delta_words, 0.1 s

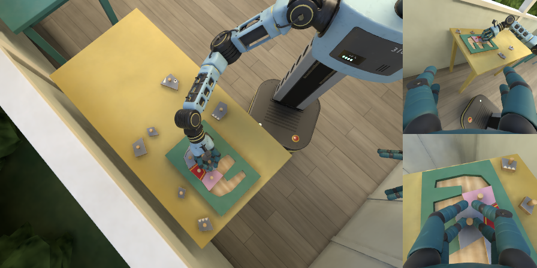R 28 912 92, 36 72 -59, -86 1 -51, 4, tips 19 -10 131, 19 10 131, -19 12 132, -19 -12 132. L 554 729 42, -85 52 -5, -23 -30 92, 112, tips 19 66 131, 19 -66 131, -19 -66 131, -19 66 131. Base. Camera 976, -1 97 22, 100 1 0

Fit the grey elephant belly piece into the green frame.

R down 7 open 1t500500501i500500500m500479490r500522489 L right 0 tipaway 0 B500500500
